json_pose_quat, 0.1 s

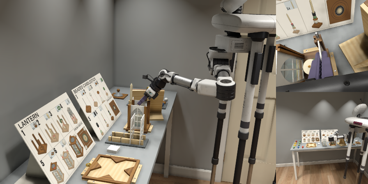R 703 13 142, 60 -21 -77, -33 -94 0, 2. Base. Camera 923 1584 672, -13 -95 -28, -99 12 3
{"arm": {"position": [0.703, 0.013, 0.142], "rotation": [0.057, 0.926, -0.160, 0.336], "gripper": 0.002}, "base": [0.000, 0.000, 0.000]}

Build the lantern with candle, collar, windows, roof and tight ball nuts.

{"arm": {"rotation": [0.057, 0.926, -0.160, 0.337], "gripper": 0.000}}
